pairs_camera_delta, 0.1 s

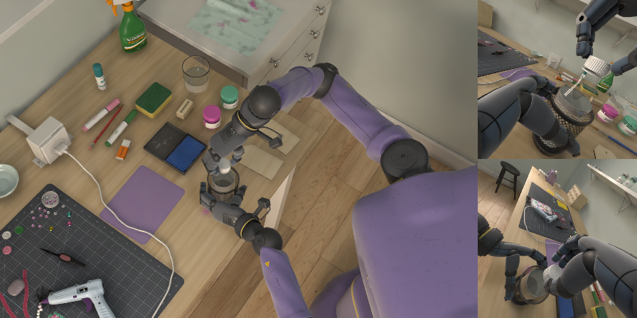R -33 12 1281, -4 50 86, -91 35 -25, 32, tips 17 18 105, 26 66 106, 7 66 106. L -39 77 1370, -4 -59 81, 100 0 5, 83, tips 17 11 104, 26 -92 107, 7 -92 107. Camera 1301, 5 -49 -87

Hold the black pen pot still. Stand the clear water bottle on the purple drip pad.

R: position x=+0 y=+2 z=+3 grip=+8 thumb thumb_x=-1 thumb_y=-5 thumb_z=+1 index index_x=+0 index_y=+2 index_z=+0 middle middle_x=+0 middle_y=+3 middle_z=+0 | L: position x=-1 y=-2 z=+4 rotation rx=+0.0 ry=+0.0 rz=-0.1
